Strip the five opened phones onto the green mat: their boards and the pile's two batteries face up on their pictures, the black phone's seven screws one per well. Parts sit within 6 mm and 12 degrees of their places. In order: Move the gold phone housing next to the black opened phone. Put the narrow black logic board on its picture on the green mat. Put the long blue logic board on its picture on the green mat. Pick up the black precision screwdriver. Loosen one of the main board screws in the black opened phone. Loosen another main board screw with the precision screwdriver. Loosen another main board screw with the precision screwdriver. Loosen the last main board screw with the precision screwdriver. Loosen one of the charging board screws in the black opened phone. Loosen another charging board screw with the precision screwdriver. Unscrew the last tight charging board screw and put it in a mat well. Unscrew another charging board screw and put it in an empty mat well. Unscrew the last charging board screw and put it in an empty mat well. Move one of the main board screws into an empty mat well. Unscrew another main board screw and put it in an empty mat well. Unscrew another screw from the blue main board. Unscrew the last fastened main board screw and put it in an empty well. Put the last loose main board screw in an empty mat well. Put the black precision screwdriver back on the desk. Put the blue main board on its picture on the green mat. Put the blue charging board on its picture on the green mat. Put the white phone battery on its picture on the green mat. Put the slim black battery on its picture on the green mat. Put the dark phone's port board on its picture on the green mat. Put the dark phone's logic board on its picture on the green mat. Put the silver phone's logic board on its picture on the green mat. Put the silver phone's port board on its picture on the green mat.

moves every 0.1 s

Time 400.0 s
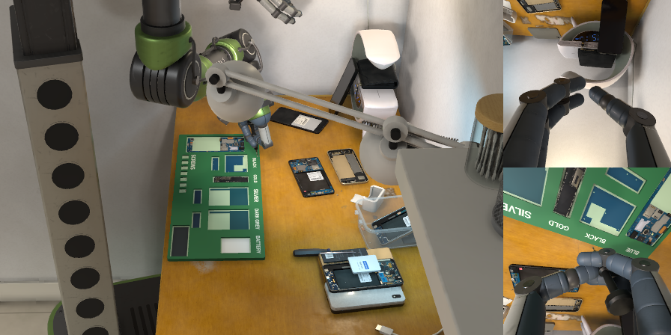C536 R502747611511598516459490591000t500504625i512499628m488504627e463663541 L524689662576564491508504600004t500511646i512490647m488490647e394654653

R442500497500563496500
R442499497501563497500
R442499497502563497500
R443499498499563498500
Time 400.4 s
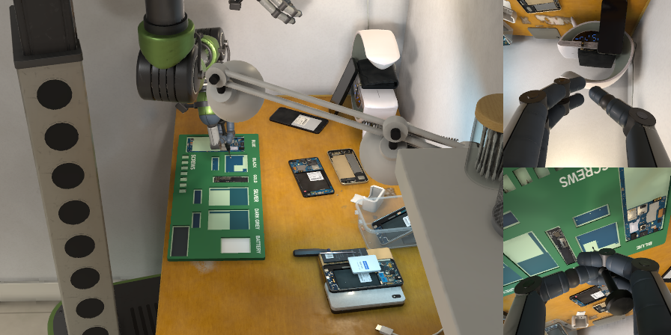C536 R483747610525597504529488595000t500504625i512499628m488504627e465663543 L524689662576564491508504600004t500511646i512490647m488490647e394654653

R443500499495563499500
R444500499493563501500
R444500499493562501500
R454503499494552502500
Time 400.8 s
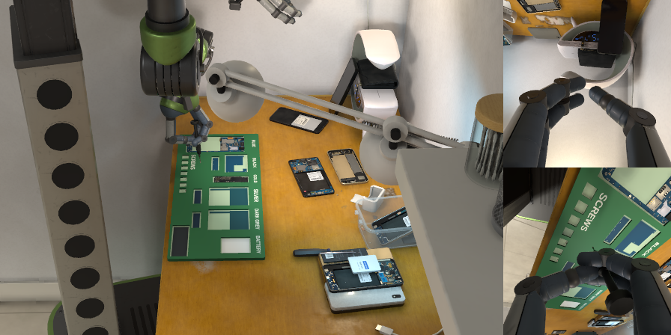C536 R465747609521596480585492553000t500504625i512499628m488504627e465663548 L524689662576564491508504600004t500511646i512490647m488490647e394654653

R467507500496538502500
R481509500498521502500
R491509501
R496506500501503501500t500512490i500487492m500490494
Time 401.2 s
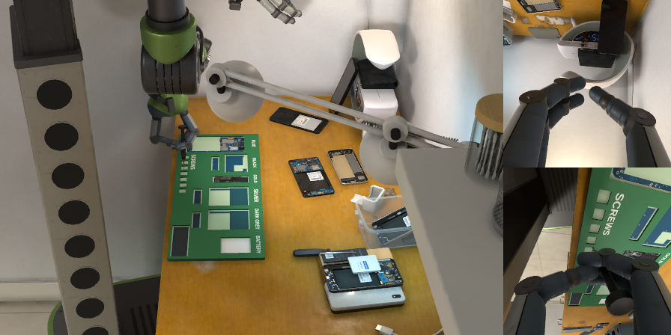C536 R458749609514595472595495530000t500504625i512499628m488504627e465663549 L524689662576564491508504600004t500511646i512490647m488490647e394654653

R499503501t500509493i500490494m500493496
hold
R500500500
hold
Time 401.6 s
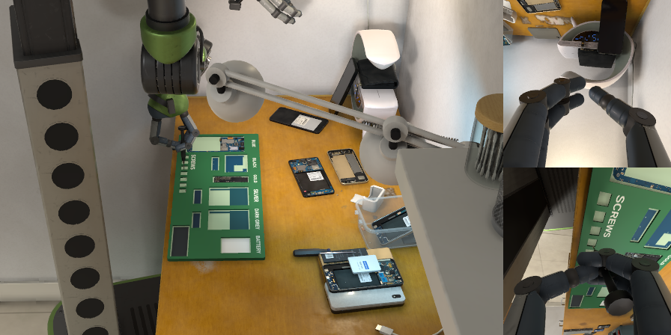C536 R458750609514595473595495529000t500504625i512499628m488504628e465663549 L524689662576564491508504600004t500511646i512490647m488490647e394654653

hold
hold
R500504500
R500508500
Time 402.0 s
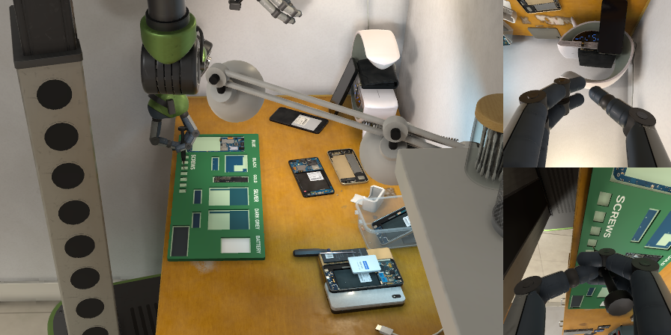C536 R458751609514595473595495529000t500504625i512499628m488504628e465663549 L524689662576564491508504600004t500511646i512490647m488490647e394654653

R501510500
R502508500
R504505500
R505502499
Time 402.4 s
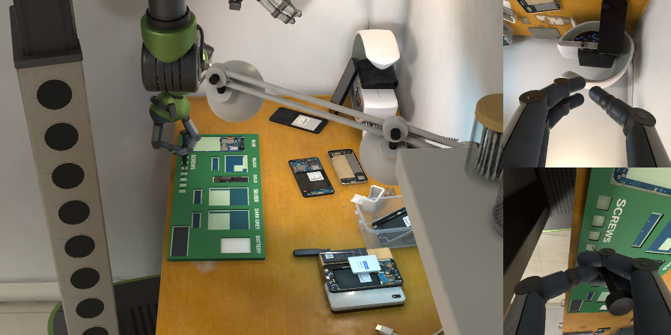C536 R459753609514595473595495529000t500504625i512499628m488504628e465663551 L524689662576564491508504600004t500511646i512490647m488490647e394654653

R505501499
R504500498
R503499499
R503498499
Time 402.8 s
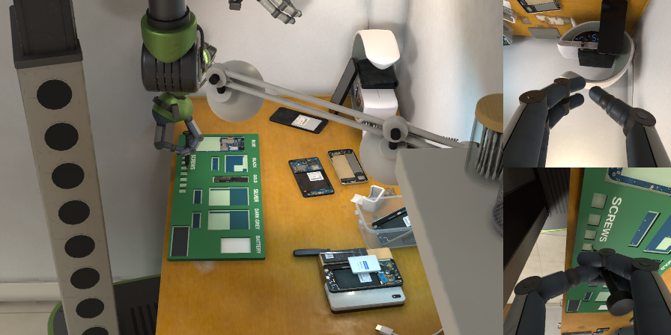C536 R461753609513595473595495529000t500504625i512499628m488504628e465663551 L524689662576564491508504600004t500511646i512490647m488490647e394654653

R503497500
R503495500
R503493500
R503491499
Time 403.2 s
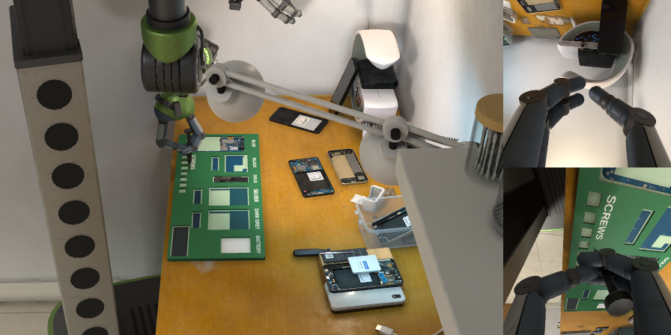C536 R462752609514595473595495529000t500504625i512499628m488504628e465663550 L524689662576564491508504600004t500511646i512490647m488490647e394654653

R502493499
hold
hold
hold
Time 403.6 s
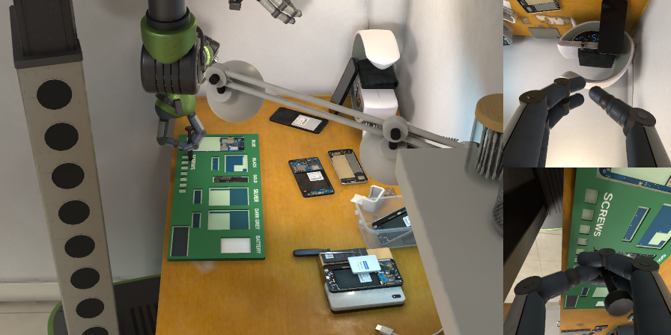C536 R462750609514595473595495529000t500504625i512499628m488504628e465663550 L524689662576564491508504600004t500511646i512490647m488490647e394654653

R512497502502512498500
R526494505505526495500
R545492508507542491500
R556491509508551488500
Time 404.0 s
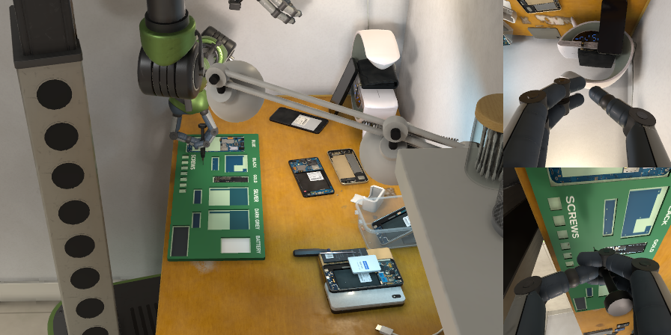C536 R472748611511596474599488498000t500504625i512499628m488504628e465663547 L524689662577564491508504600004t500511646i512490647m488490647e394654653

R564491510507556486500t500511491i500488493m500491494
R567492510505557486500t500513489i500486491m500489493
R566494509505559489500t500514487i500485490m500488492
R564496509505560492500
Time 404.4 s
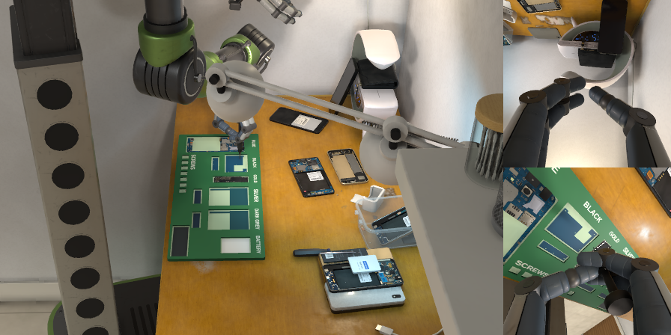C536 R494746614506596474573478436000t500504625i512498628m488503628e465663545 L524689662576564491508504600004t500511646i512490647m488490647e394654653

R564498507507562494500
R565500507507563494500
R567502505507563493500
R567503505506563492500
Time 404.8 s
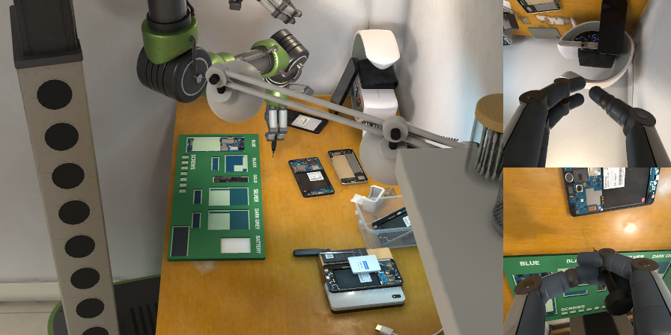C536 R516746617495598480509481402000t500504625i512498628m488503628e466663547 L524689662576564491508504600004t500511646i512490647m488490647e394654653

R565504505505561492500
R559505505503556492500
R542509505502539494500
R523513503
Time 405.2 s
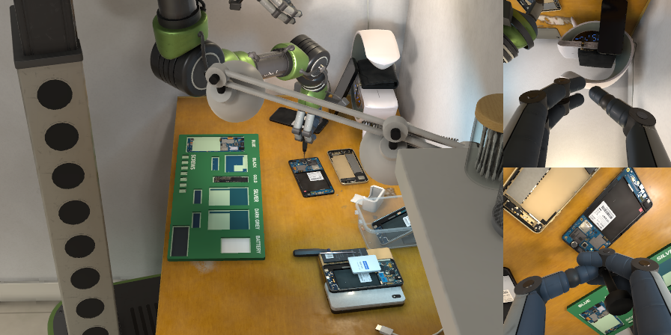C536 R534749618492599488452485414000t500504625i512498628m488503628e472663552 L524689662576564491508504600004t500511646i512490647m488490647e394654653

R509513501
R502510500500501498500
hold
hold
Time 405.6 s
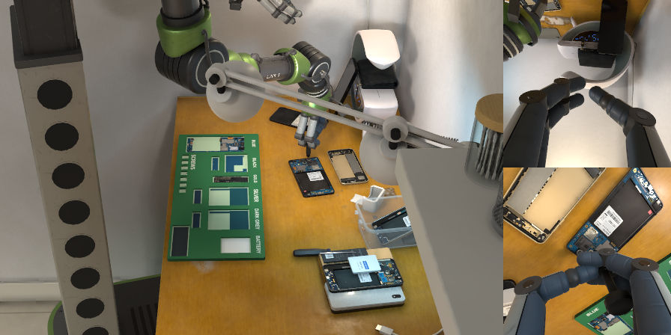C536 R535752619493599488449486415000t500504625i512498628m488503628e474662554 L524689662576564491508504600004t500511646i512490647m488490647e394654653

hold
hold
R499501500
R499502500
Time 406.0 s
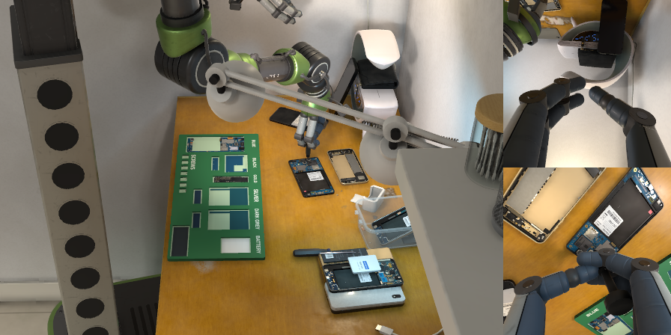C536 R535752619494599488450486415000t500504625i512498628m488503628e473662554 L524689662576564491508504600004t500511646i512490647m488490647e394654653

R499504500
R500505500
hold
R499502499
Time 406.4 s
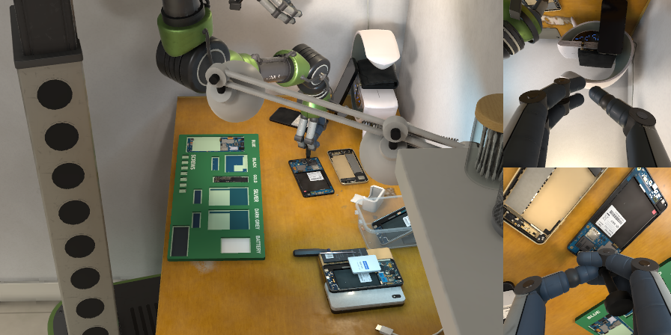C536 R536754619494599488450486415000t500504625i512498628m488503628e474662554 L524689662576564491508504600004t500511646i512490647m488490647e394654653

hold
hold
hold
hold
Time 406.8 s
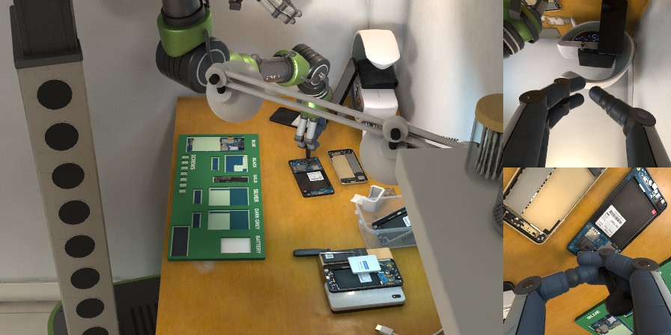C536 R535754619494599488450486415000t500504625i512498628m488503628e474662554 L524689662576564491508504600004t500511646i512490647m488490647e394654653

hold
hold
R499499499
R499498499
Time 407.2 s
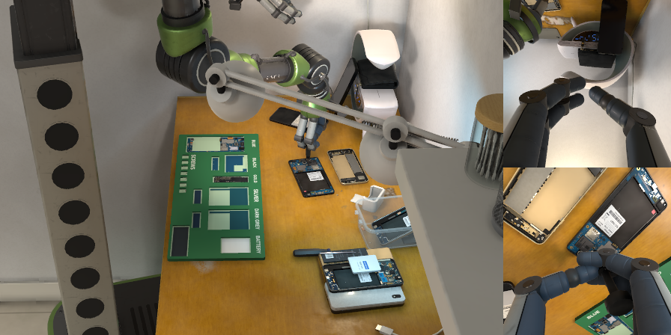C536 R535754619494599488450486415000t500504625i512498628m488503628e474662554 L524689662576564491508504600004t500511646i512490647m488490647e394654653

R499497499
hold
hold
hold
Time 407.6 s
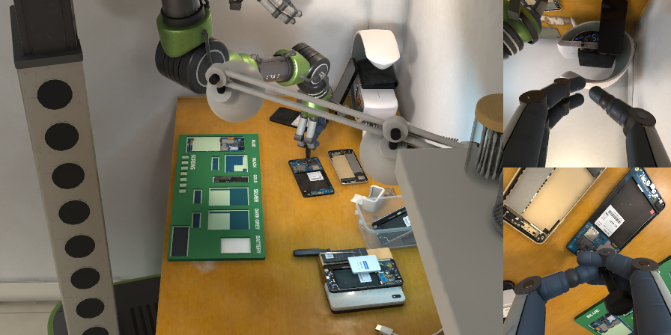C536 R535753619494599488450486415000t500504625i512498628m488503628e474662554 L524689662576564491508504600004t500511646i512490647m488490647e394654653

hold
hold
hold
hold
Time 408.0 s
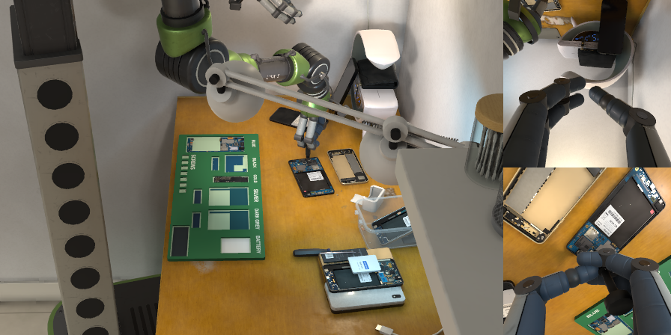C536 R535753619494599488450486415000t500504625i512498628m488503628e474662554 L524689662576564491508504600004t500511646i512490647m488490647e394654653

R498500500
hold
R498502500
R499503499
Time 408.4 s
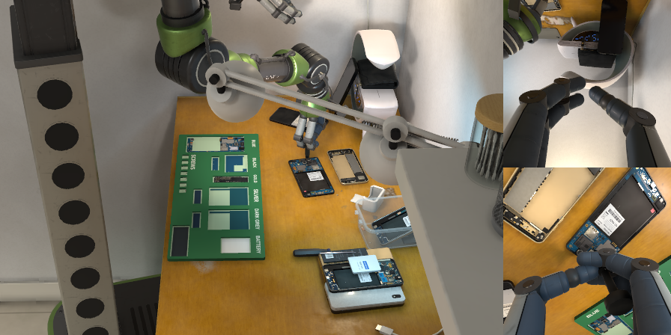C536 R535753619494599488450486415000t500504625i512498628m488503628e474662554 L524689662576564491508504600004t500511646i512490647m488490647e394654653

hold
R499502499
hold
hold
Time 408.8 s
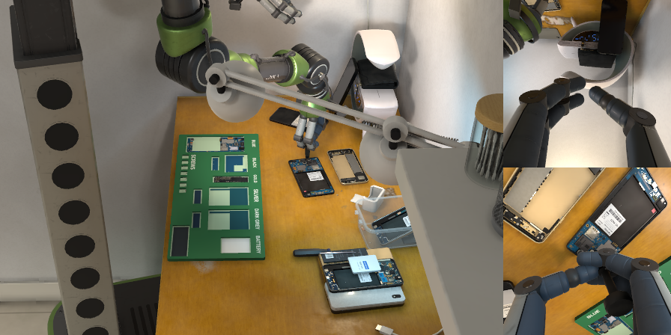C536 R535754619494599488450486415000t500504625i512498628m488503628e474662554 L524689662576564491508504600004t500511646i512490647m488490647e394654653

hold
hold
R499500499
R499498499
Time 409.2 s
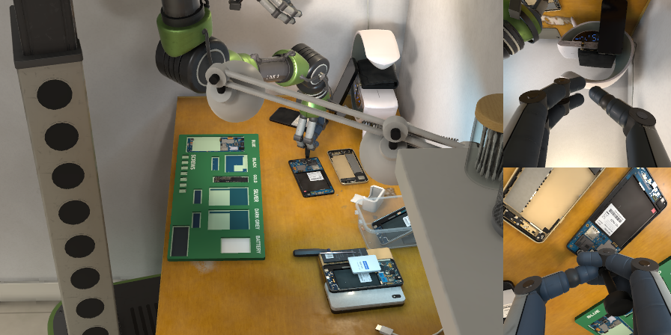C536 R535753619494599488450486415000t500504625i512498628m488503628e474662554 L524689662576564491508504600004t500511646i512490647m488490647e394654653

hold
R499498499t500513489i500486491m500489493
R500498499t500512490i500487492m500491494
hold
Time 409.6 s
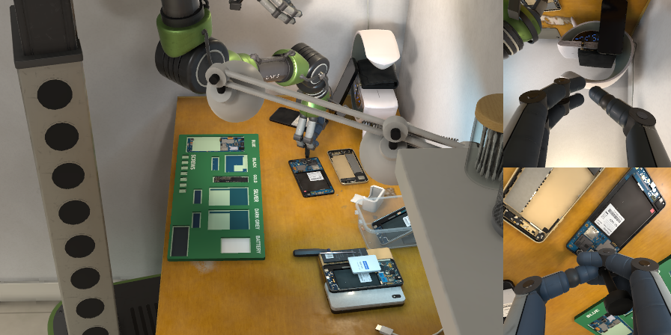C536 R535753619494599488450486415000t500504625i512498629m488503628e474662554 L524689662576564491508504600004t500511646i512490647m488490647e394654653

hold
hold
hold
hold
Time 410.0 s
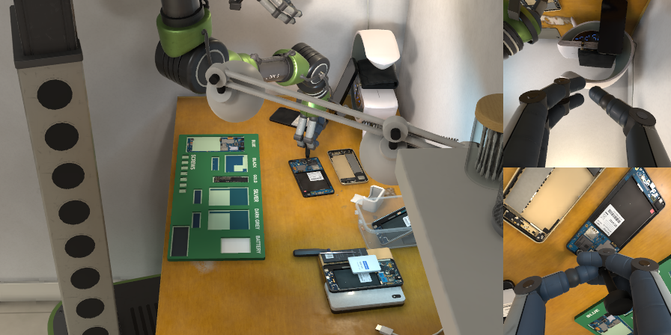C536 R535753619494599488450486415000t500504625i512498629m488503628e474662554 L524689662576564491508504600004t500511646i512490647m488490647e394654653

R500501500
R500502500
R500503500
hold
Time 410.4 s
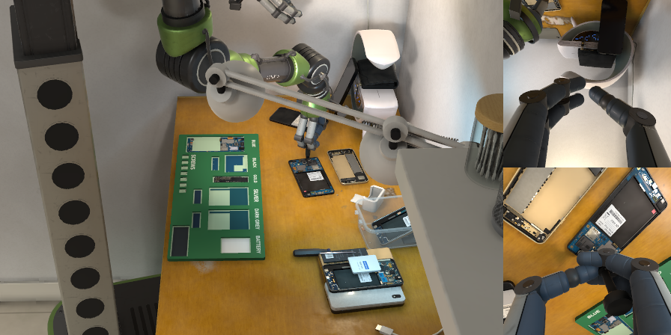C536 R535753619494599488450486415000t500504625i512498629m488503628e474662554 L524689662576564491508504600004t500511646i512490647m488490647e394654653

R499502499t500513489i500487491m500490493
Rt500514487i500485490m500488492
hold
hold
